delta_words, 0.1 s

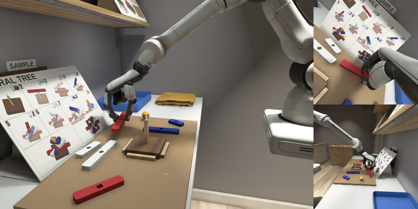R -143 279 796, 0 100 0, -100 0 9, 21, tips 21 43 177, 34 85 178, 8 86 178, -14 58 85, -30 58 77. Base. Camera 354, 0 28 96, 100 0 0

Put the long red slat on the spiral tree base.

R right 26 up 31 near 36 cw 2 tipright 1 close 15t506540484i496480493m499482492r500501497l500501498 B500500500
